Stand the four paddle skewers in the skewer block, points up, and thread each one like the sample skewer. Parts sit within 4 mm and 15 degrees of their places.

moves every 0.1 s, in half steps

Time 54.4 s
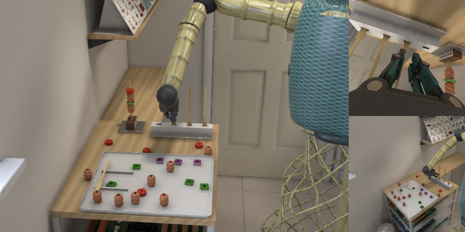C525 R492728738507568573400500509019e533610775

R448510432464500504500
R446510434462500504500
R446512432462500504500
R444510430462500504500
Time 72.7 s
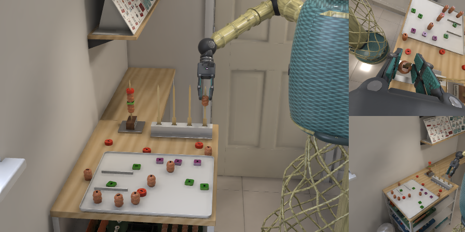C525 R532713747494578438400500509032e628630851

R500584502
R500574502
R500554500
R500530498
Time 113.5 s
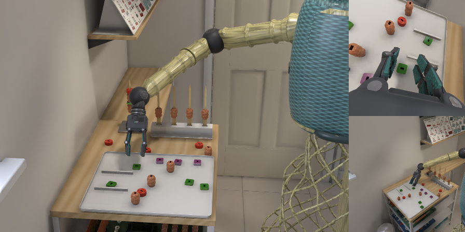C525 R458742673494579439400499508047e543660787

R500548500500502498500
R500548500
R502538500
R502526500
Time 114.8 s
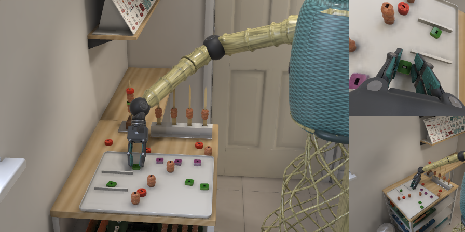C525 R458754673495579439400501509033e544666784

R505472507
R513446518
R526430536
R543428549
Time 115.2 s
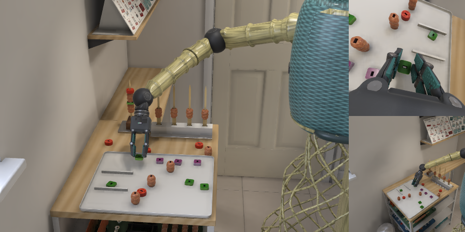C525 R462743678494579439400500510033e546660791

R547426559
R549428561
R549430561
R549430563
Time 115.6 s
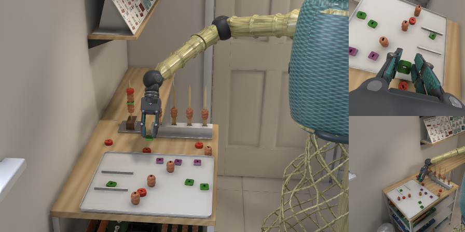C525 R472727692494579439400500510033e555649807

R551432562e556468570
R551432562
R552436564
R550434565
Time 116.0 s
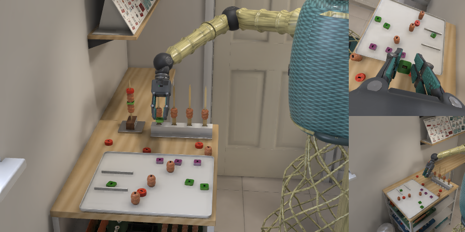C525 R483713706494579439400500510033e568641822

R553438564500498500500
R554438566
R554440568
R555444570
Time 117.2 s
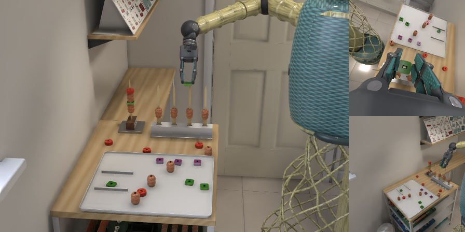C525 R512689742494579439400500509033e612628847

hold
hold
R507500519
R513502538
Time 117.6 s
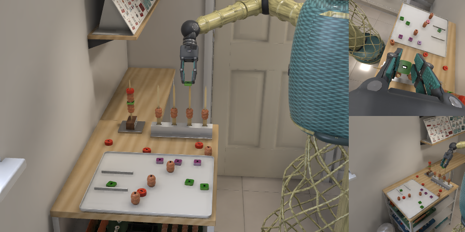C525 R513689745494579439400500509033e613628847

R513506542e534510508
R511512531
R505520515
R500526502
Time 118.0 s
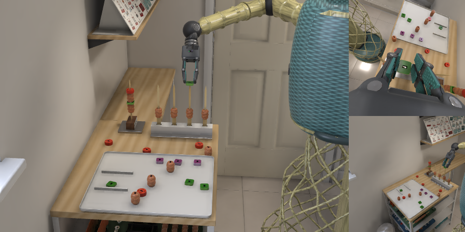C525 R515692751495579439400500509033e619630849

R500534498
R502544498
R500560498
R499574496
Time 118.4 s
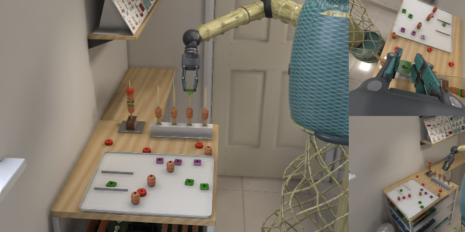C525 R515704751495579439400500509033e617633848

R499586494
R499582492
R501568494
R500546498e495522497
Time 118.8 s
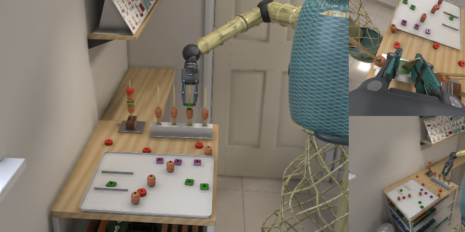C525 R515720750495579439400500509033e614638847

R500522498
hold
hold
hold
hold
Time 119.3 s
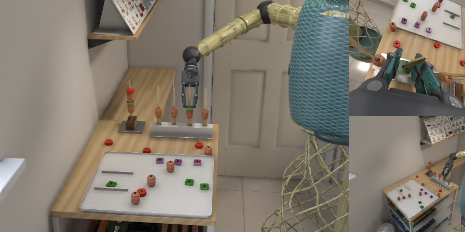C525 R515722750495579439400500509033e614640847

R500500500500500500515
R500500500500500500513
hold
hold
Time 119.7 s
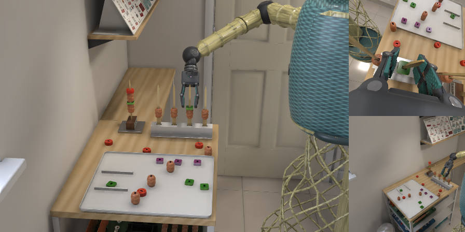C525 R514722750495579439400500509046e614640847

hold
hold
R502470498
R501438494
R502418477
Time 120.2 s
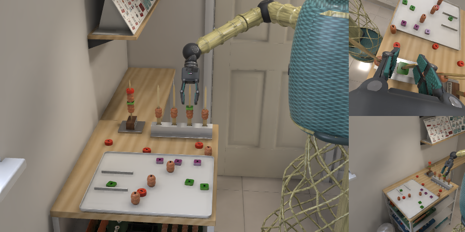C525 R515715749495579439400500509046e615637847

R505416459
R506436442500490500500
R507464432500480498500
R506486430500472498500e440508480
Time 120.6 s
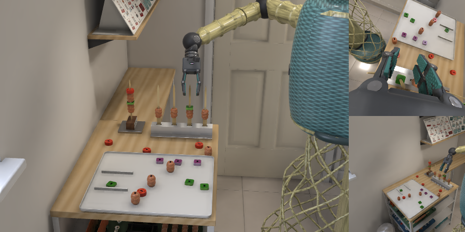C525 R516702738499579439400500502046e609633846

R507498434500466500500
R509506434500464500500
R509510432500464500500
R508516428500462500500
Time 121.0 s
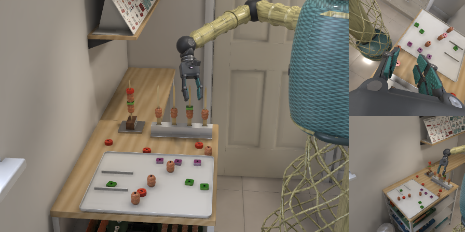C525 R518703724515579441403500476046e594635840

R509522423500462500500
R509526421500464500500
R509528419500464500500
R510532415500464500500
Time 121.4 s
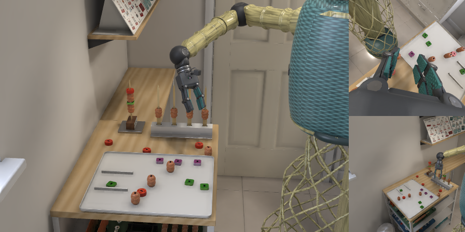C525 R520708707531579447413500450046e576639829

R510536415500464500500e417532431
R510538413500464500500e420538426
R510540413500464500500e422532422
R512542413500464500500
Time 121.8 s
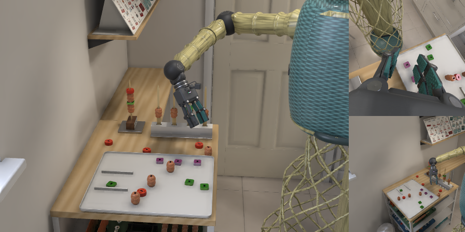C525 R522716689544579457430500428046e559646812

R510540413500464500500
R509540411500464502500
R509542411500464502500
R510542413500464500500
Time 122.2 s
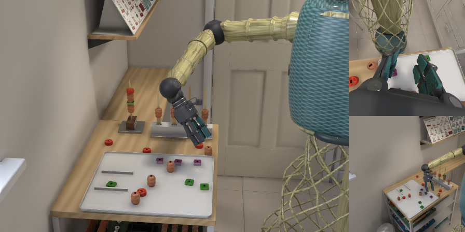C525 R524726670554579471453500412046e543652791

R510540413500464500500
R510540413500464502500
R510542413500464502500
R510540415500466502500
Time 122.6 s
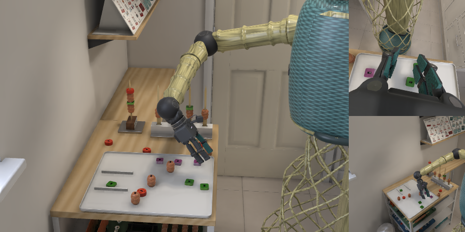C525 R526735651561579487479500402046e533658767

R509536423500468502500
R506528442498476502500
R503518461498484500500
R503508481
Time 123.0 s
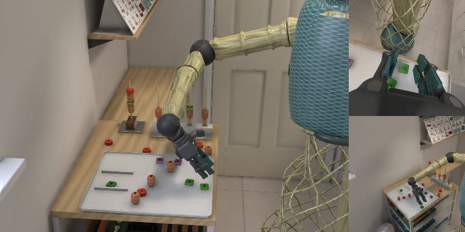C525 R528741638562578498497500400046e528662748

R501502496500498502500
R500500500
hold
hold
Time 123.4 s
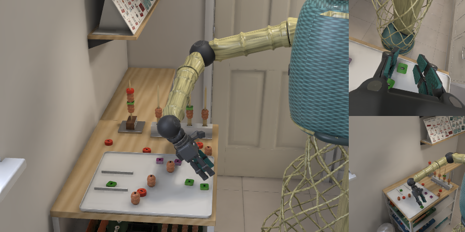C525 R528741637561579499498500400046e528662747

hold
R500530500
R500558500
R500560500
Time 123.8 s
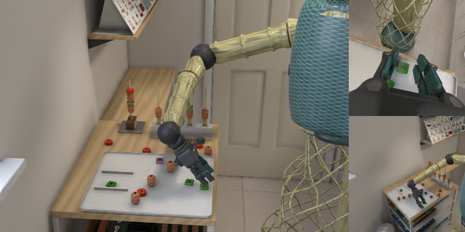C525 R528749637562579499498500400046e529665746

R500544500
R500526502
hold
hold
R500500500500500500477
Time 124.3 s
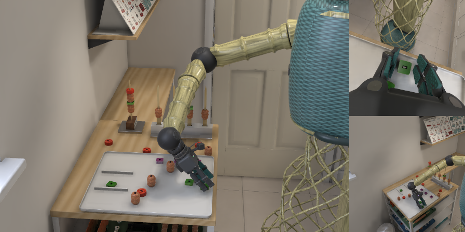C525 R528754637561579499498500400046e530668745

hold
hold
hold
hold
hold
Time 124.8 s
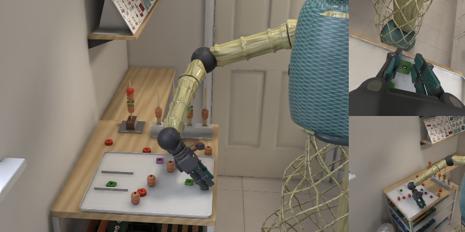C525 R528754637562579499498500400033e530668745

R498474511500504500500
R494448525500508500500
R488434549500520500500
R483436566500532498500
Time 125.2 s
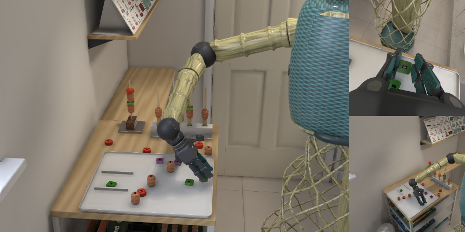C525 R526745643561579495491500400033e530663754

R480438574500538498500
R479440579500538498500
R479440579500536498500
R479440579500536498500e546472606
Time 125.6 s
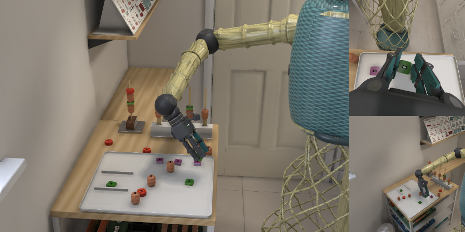C525 R522732659557579478463500407033e537655778

R477440581500538500500
R478444583500538498500
R477444581500538498500
R479444581500538498500
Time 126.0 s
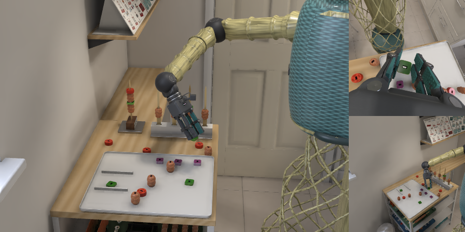C525 R517719677548579462438500421033e548648800

R479446581500536500500
R478446583500536500500
R478448583500538500500
R476450583500538500500
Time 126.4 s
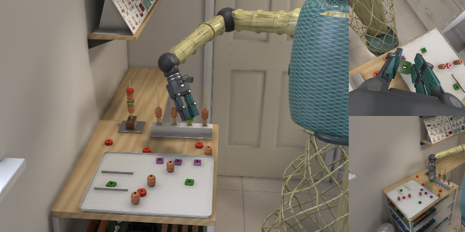C525 R512707695535579450419500442033e563640818

R478452583500538498500
R476454583500538498500
R476456585500536500500
R476458587500536500500e575484550
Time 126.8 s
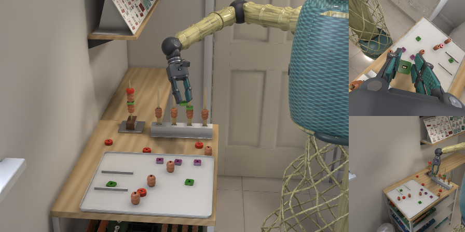C525 R507697714520579442406500467033e579634831

R476462587500538500500
R476468587500538500500
R476472585500536500500
R477480581500534500500
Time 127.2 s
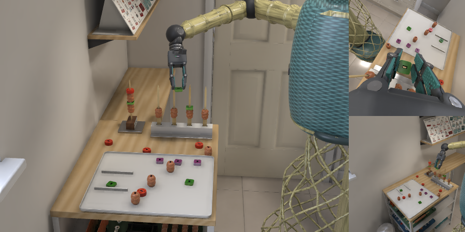C525 R501690733503579438400500495033e594630840

R480490562500526500500
R487496543500516500500
R493500519502508500500
hold
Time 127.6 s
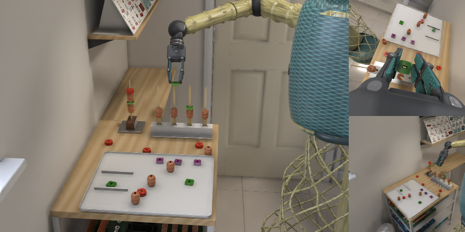C525 R498689743495579438400500509033e601629843

hold
hold
R500500500
hold
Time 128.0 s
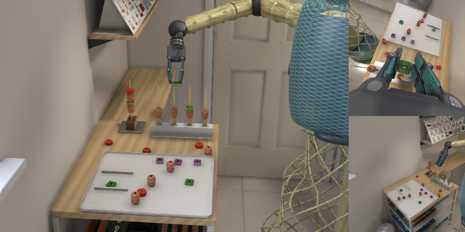C525 R498689743495579439400500509033e601629843

R498500511
R495500529
R495504539
R496510535500500502500
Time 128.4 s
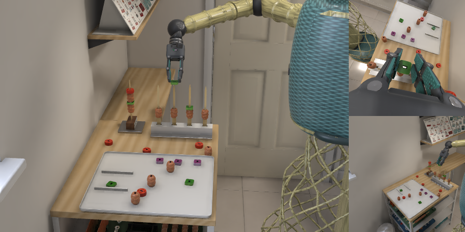C525 R497689748495579439400500509033e603629844

R496516523
R497520509
R500528500
R500538498
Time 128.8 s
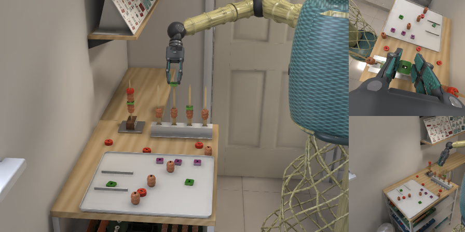C525 R497694752494579439400499509033e604631844

R500554498
R500570498
R500582498
R500586498e495540495
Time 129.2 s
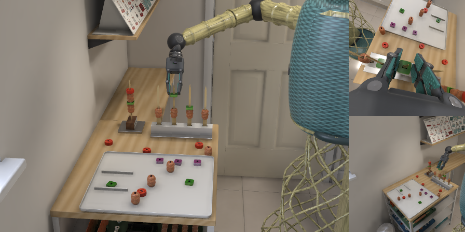C525 R497708751495579439400500508033e602636843

R500576498
R500556498
R502532498
R502514498
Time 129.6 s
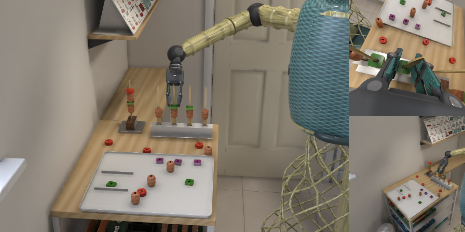C525 R497721751494579439400500508033e601642842

hold
hold
hold
R500498500500500500514
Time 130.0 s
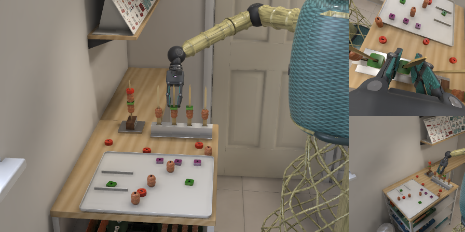C525 R497722751494579439400499509033e601642842

R500498500500500500513
hold
R500500498
hold
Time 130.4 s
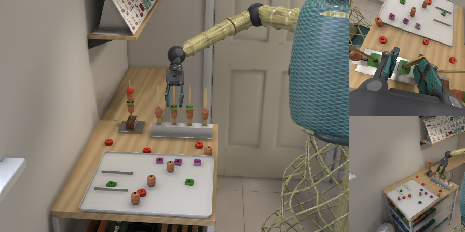C525 R497722751494579439400499509046e601642842

hold
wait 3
R500468500
R502432498
R503406491
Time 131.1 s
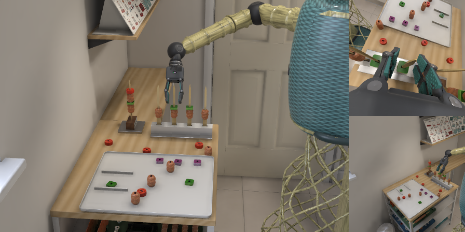C525 R497715751494579439400499509046e602639842

R505402479
R506426452500492500500
R510462427500482498500
R510492415500472498500
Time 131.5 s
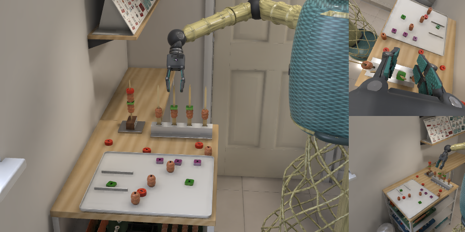C525 R498699742498579439400499503046e598633842

R510508417500464500500e436518468
R512518417500462500500
R515526412500460500500
R515532408500460500500
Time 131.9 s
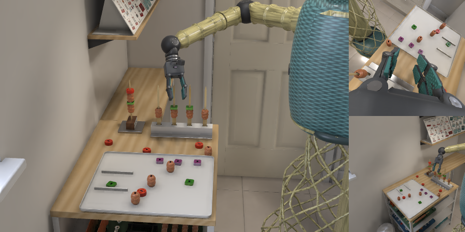C525 R501703724515579441403499475046e583637833

R514536406500462500500
R514540404500462500500
R516542402500462500500
R515546400500462500500
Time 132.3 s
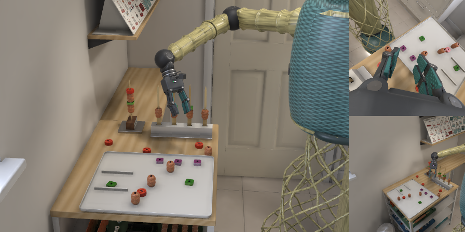C525 R504711704532579447414500448046e566642820

R515548400500462500500
R515550400500462500500
R513548400500462500500
R513550400500462500500
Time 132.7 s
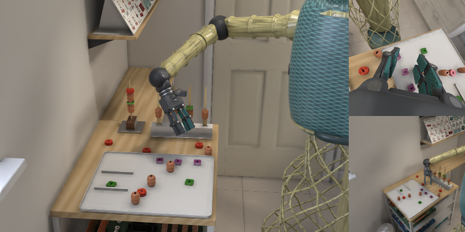C525 R508722682546579458433500426046e549649801

R515550400500462502500
R515550400500464502500
R514548402500464502500
R514548404500464502500
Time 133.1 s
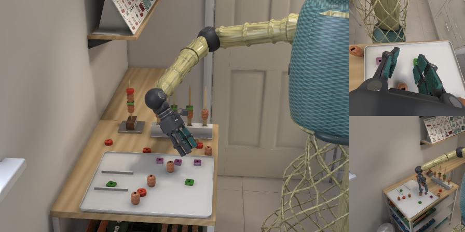C525 R511733661556579473457500410046e536656777

R513544411500466502500
R511534431500474500500
R508522454500482500500
R505510479500492502500
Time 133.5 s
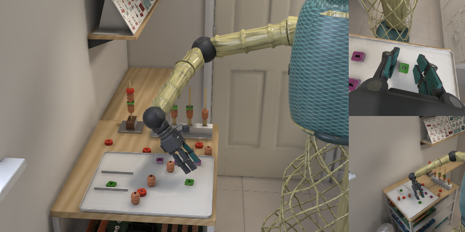C525 R513741645560578485476500403046e530661757

hold
hold
R500518500
R498536500
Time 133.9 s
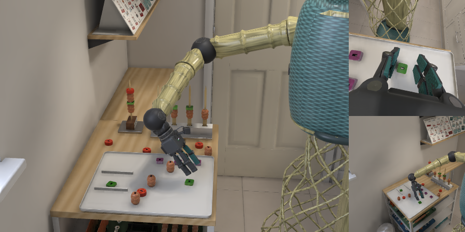C525 R513742645560579485477500403046e530661755

R500548500500502500500
R500548500
R502540500
R500524500
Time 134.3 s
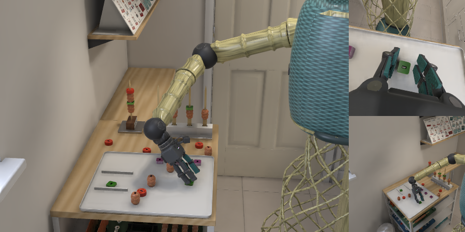C525 R513752645560579485476500403046e531667754

R500512500
hold
hold
R500500500500500500477
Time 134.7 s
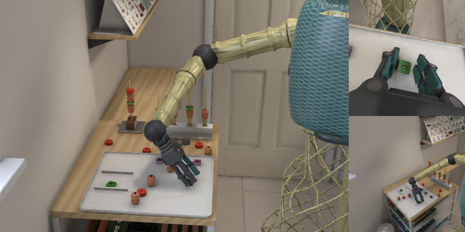C525 R513754645560579485476500403046e532668753

hold
hold
hold
hold
hold
